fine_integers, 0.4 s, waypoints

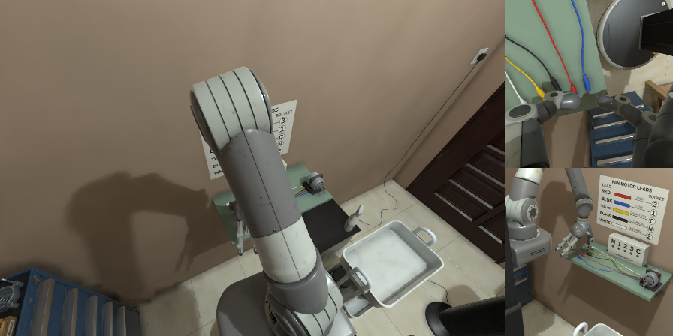R 413 10 60, -2 7 -100, -97 24 3, 24, tips 0 -25 158, 30 125 157, 0 22 160, -30 125 157. Base. Camera 14 128 857, 64 -24 -73, -35 -94 0
41338,996,5999,-19195,24497,1007,2393,0,-2514,15789,3034,12513,15663,0,2209,15983,-3034,12512,15664,0,0,0

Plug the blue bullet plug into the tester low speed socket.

41359,832,3460,-19492,24275,1009,2355,0,-2429,15793,3034,12512,15682,0,2224,15980,-3034,12511,15683,1,0,-1
